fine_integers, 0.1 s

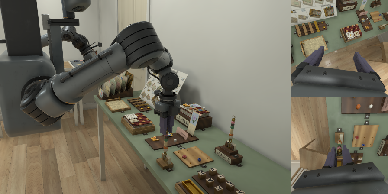R 474 -224 155, 0 0 -100, 98 18 0, 21. L 369 386 279, 48 -33 -81, -50 -86 5, 94. Base. Camera 35 -955 572, 40 86 -31, 91 -42 2
47407,-22422,15469,20078,24132,39,2108,36905,38578,27860,27180,-7057,8542,9400,0,0,0

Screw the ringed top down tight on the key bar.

47428,-22419,15547,16777,26569,6,2108,36914,38563,27883,27177,-7055,8541,9400,13,-9,0
